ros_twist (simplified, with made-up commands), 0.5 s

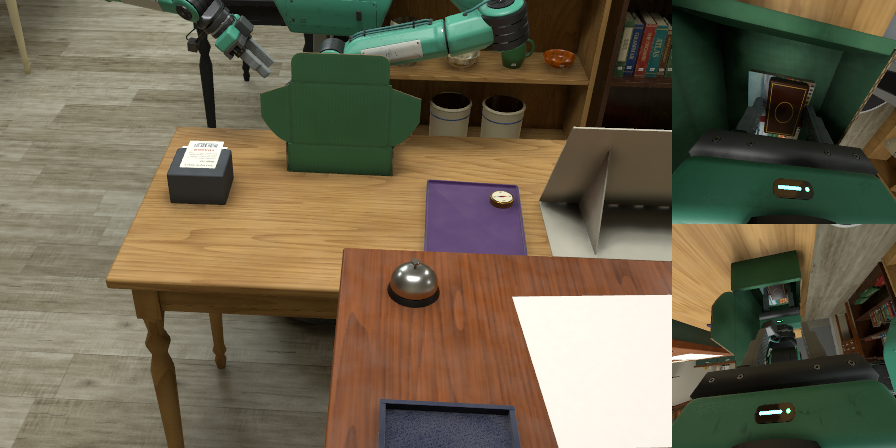R 476 -91 207, -6 70 -71, -99 -10 -1, 49. L 480 59 31, 0 0 -100, -100 -9 0, 59. Base. Camera 2074 331 954, -80 -13 -58, -16 99 0

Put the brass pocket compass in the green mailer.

right_twist: {linear: {x: 0.000, y: 0.000, z: 0.000}, angular: {x: 0.00, y: 0.00, z: 0.00}}
right_gripper: {position: 0.049}
left_twist: {linear: {x: -0.003, y: 0.040, z: 0.152}, angular: {x: 0.00, y: 0.00, z: 0.00}}
left_gripper: {position: 0.059}
cmd_vel: {linear: {x: 0.000, y: 0.000}, angular: {z: 0.000}}
